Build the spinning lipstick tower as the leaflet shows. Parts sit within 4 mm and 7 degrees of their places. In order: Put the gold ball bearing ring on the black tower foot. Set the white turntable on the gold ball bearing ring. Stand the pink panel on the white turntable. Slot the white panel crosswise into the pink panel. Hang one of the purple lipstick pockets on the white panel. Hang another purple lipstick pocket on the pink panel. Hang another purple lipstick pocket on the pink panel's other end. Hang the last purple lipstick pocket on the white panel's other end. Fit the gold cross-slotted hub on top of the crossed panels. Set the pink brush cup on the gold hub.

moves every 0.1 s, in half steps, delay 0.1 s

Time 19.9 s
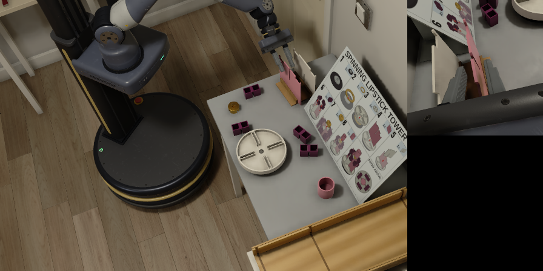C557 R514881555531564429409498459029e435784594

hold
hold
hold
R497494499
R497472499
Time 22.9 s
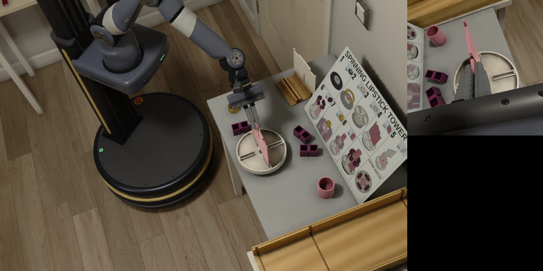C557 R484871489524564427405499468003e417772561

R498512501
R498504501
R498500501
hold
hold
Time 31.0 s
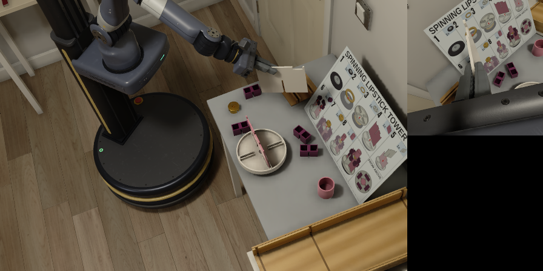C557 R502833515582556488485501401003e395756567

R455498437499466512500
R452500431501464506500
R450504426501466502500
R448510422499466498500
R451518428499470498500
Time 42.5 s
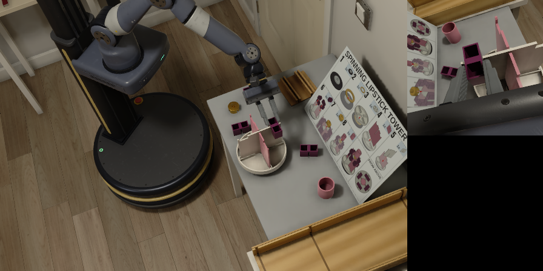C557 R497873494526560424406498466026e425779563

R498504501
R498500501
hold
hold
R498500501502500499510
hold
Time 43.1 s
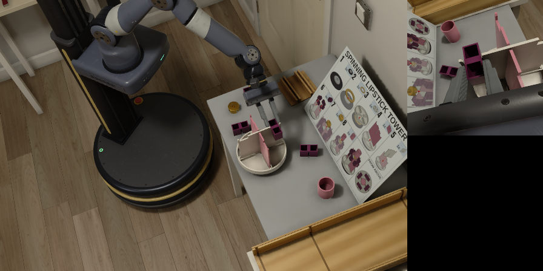C557 R497874494526560424406498466026e425779563

hold
R497498499
R497486499
R497462499
R490440507500502500500
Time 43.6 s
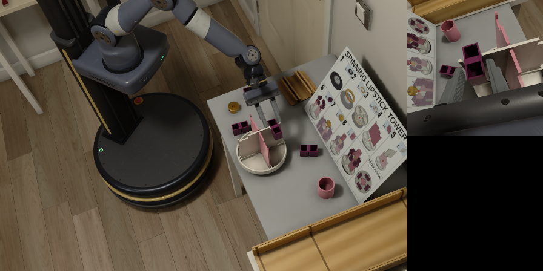C557 R497873494526561425406498466036e425779563

R475428518
R455444533503504501500
R434486549505506502500
R423524558505508502500
R422544556504510500500
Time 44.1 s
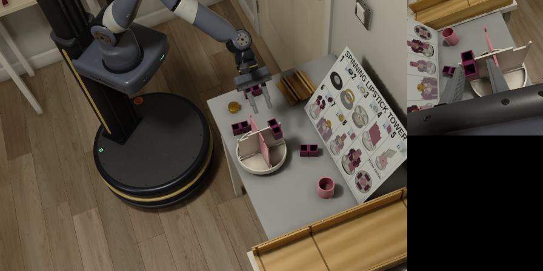C557 R488861500523562425405498469036e415768569

R429560551505510502500
R437570545505510502500
R447582539505508502500
R460588528504508500500
R475584518503506501500
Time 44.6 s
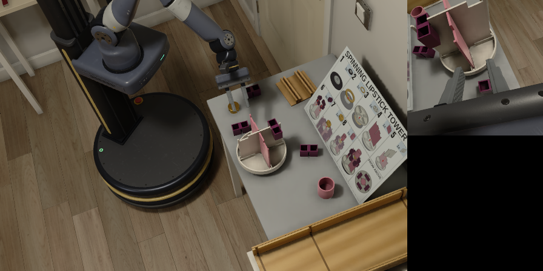C557 R470878514516565426403498477036e417768572

R488570507
R496546500
R497524499502500499500
hold
hold
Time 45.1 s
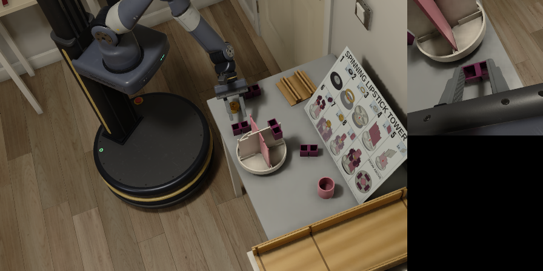C557 R467894516514566426402498479036e426777570

hold
R499504498500500500540
R498508496
R498510496
R500508496
R500508496
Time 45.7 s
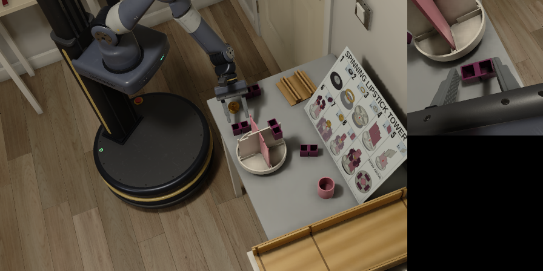C557 R467895516514566427402498479054e427778569

R499510494
R500518491
R500526489
R501526488
R500524489
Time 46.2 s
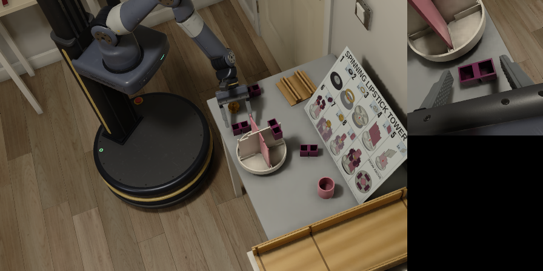C557 R468899514514566426402498479076e429782567

R499514494
R498506496
R499500498
hold
hold
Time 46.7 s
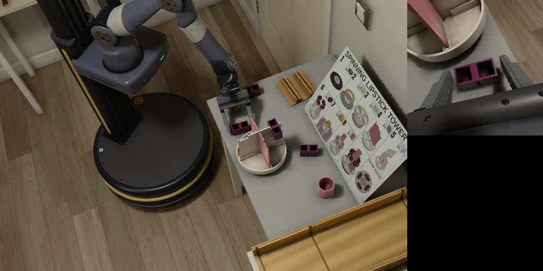C557 R468904512514566427402499479076e431785565

R498498501500500500460
R498498501500500500460
R497498499500500500460
R497498499500500500460
R498498501500500500490
R498500501500500500490
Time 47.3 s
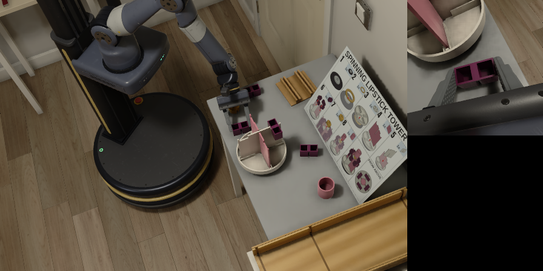C557 R468904512514566427402498479058e431785565

R498496501500500500490
R497476499
R497450499
R497424499
R498406501
R498396501
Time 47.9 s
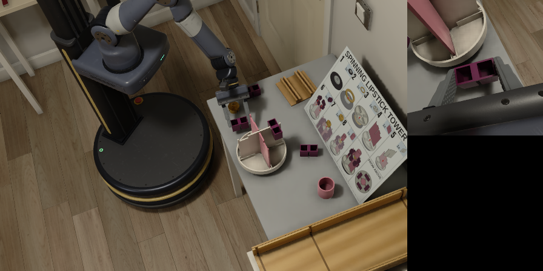C557 R468894512514566427402498479058e426778567

R499394498
R499398498
R502398495
R514412472500498500500
R526432445500496500500
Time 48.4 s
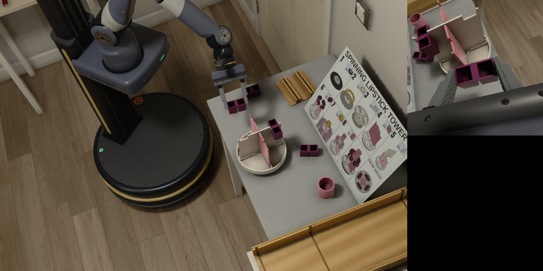C557 R469866512514567427402498479058e409762573

R541456423500492500500
R547476414500490500500
R549490408499490498500
R548496411499490498500
R548506409497490499500
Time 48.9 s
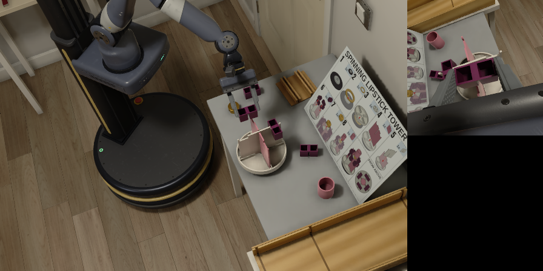C557 R480856492519568429404498473058e409764566

R544514415497492499500
R534524433500494500500
R523526457500496500500
R511520480
R502510495
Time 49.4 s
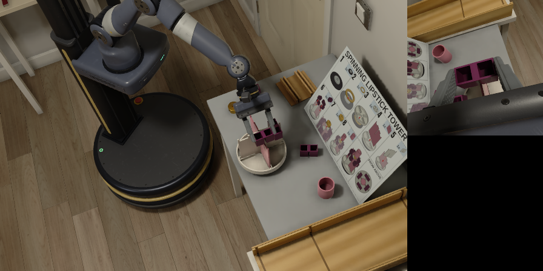C557 R490860473523568430406498467058e416775554

hold
R498500501
hold
hold
R498510501500498500500
R498524501
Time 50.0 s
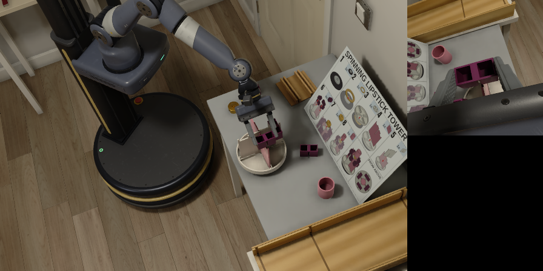C557 R491862471524567430406498467058e417777553

R496532502499498498500
R496532502
R498532501
R498532501
R498526501
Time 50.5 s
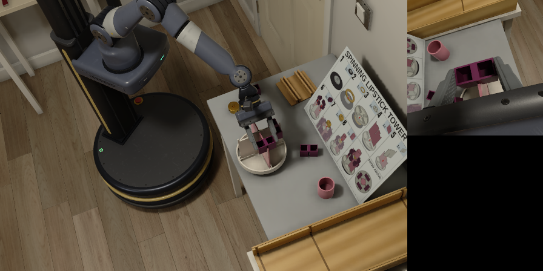C557 R491870471525567430406499465058e419780551

R498518501
R498510501
R498506501
hold
hold
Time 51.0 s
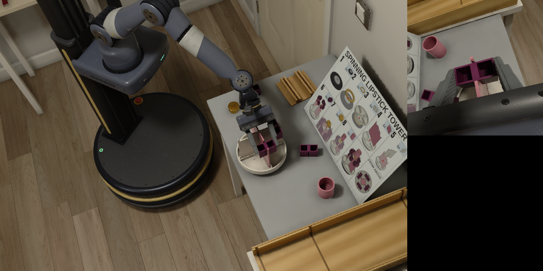C557 R491875471525567430406499465058e421782550

R498500501502500499518
hold
R497498499500500500500
hold
R498484501
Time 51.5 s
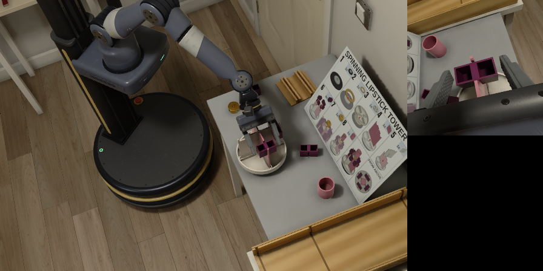C557 R491876471525567430406499465076e421782550

R498460501
R495444519
R490444552500502500500
R487458580
R486478598500502500500
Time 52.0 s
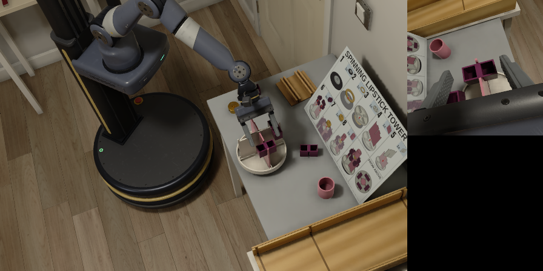C557 R490866476525567430406499466076e417776555

R484496603
R484506603500502500500
R484512603502504499500
R484518603503504501500
R484524603
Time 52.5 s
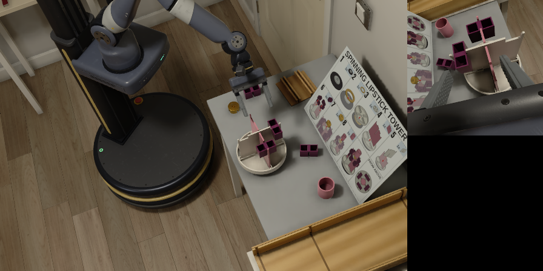C557 R487864501524567429405499467076e414767569

R483528599500502500500
R483532599500504500500
R485534596
R485542596503502501500
R486546592503502501500
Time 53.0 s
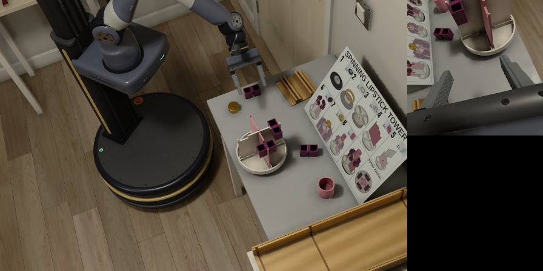C557 R482872531521567429405499470076e417766582

R487554584500504500500
R486564578
R490566561
R493560538503500501500
R496542515
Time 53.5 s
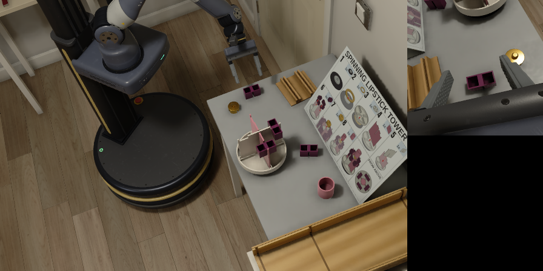C557 R479887553520566428404499472076e426774594

R498522505
hold
R497500499
hold
hold
hold
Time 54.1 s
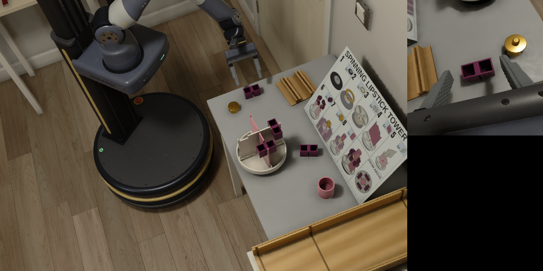C557 R479894555520567429404498472076e429777595

hold
R502518490500502500500
R505536482
R506544478
R505538481499500498500
R501524488
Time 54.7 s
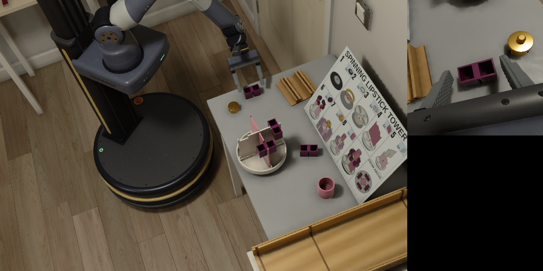C557 R480901552519567428404498473076e434783593

R498510496
R497502499
hold
hold
R497498499500500500460
R497498499500500500460
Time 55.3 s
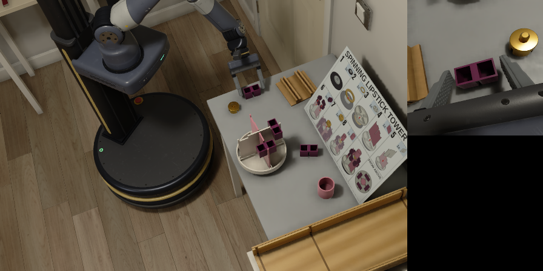C557 R480904551519567428404499473076e436786592

R499498498500500500460
R499498498500500500460
R498498501500500500490
R498498501500500500490
R497494499502500499490
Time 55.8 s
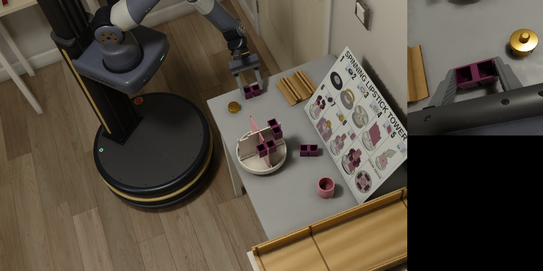C557 R480904551519567428404498473058e436786592

R497476497
R498450495500500500500
R498426486
R500410474
R499408459500498500500
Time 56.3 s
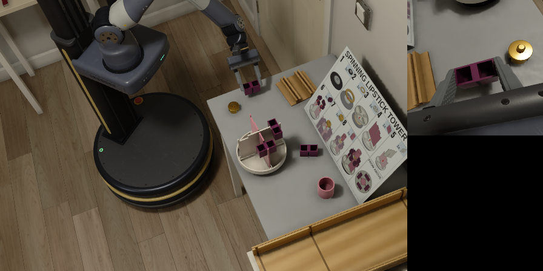C557 R481894550519567428404498473058e430778591

R497412444500496500500
R496420432
R499428424499496498500
R501436417
R498444411498496501500
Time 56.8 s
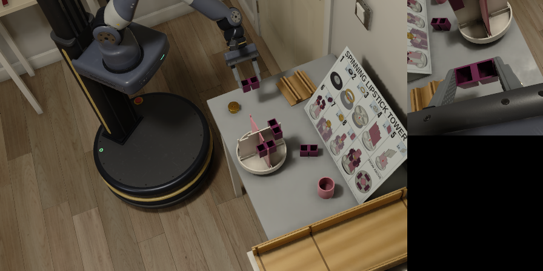C557 R481872534521568429405499470058e416765583

R499452409498496501500
R500458406500496500500
R499468404
R498480407499498498500
R499498424
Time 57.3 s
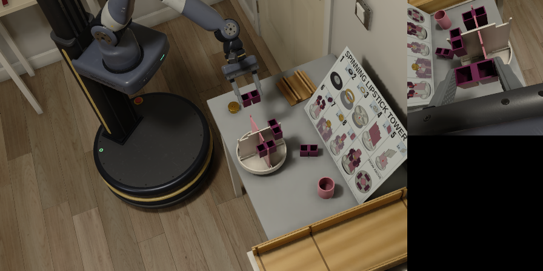C557 R481861512523568431406498467058e409762572

R498510446
R499512472
R499506492
R498500501
hold
